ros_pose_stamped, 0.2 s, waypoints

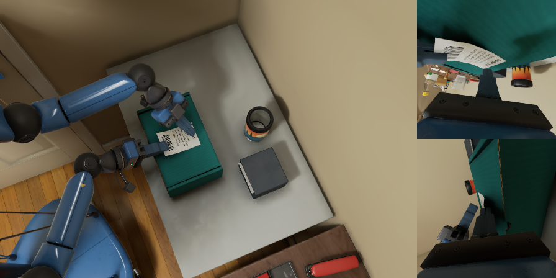R 574 -14 129, 90 -22 -37, -36 9 -93, 0. L 665 -24 143, 20 -68 -71, 96 28 0, 0. Base. Camera 467 -377 1301, 19 25 -95, 81 -59 0
right_pose: {position: {x: 0.5740, y: -0.0144, z: 0.1293}, orientation: {x: -0.511, y: 0.651, z: -0.442, w: 0.345}}
right_gripper: {position: 0.0005}
left_pose: {position: {x: 0.6647, y: -0.0243, z: 0.1432}, orientation: {x: 0.555, y: 0.740, z: -0.228, w: 0.303}}
left_gripper: {position: 0.0000}
base: {forward: 0.0000, left: 0.0000, turn_left: 0.000}

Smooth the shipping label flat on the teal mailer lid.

right_pose: {position: {x: 0.5734, y: -0.0138, z: 0.1280}, orientation: {x: -0.512, y: 0.651, z: -0.442, w: 0.345}}
right_gripper: {position: 0.0048}
left_pose: {position: {x: 0.6646, y: -0.0265, z: 0.1308}, orientation: {x: 0.555, y: 0.740, z: -0.228, w: 0.305}}
base: {forward: 0.0000, left: 0.0002, turn_left: 0.000}
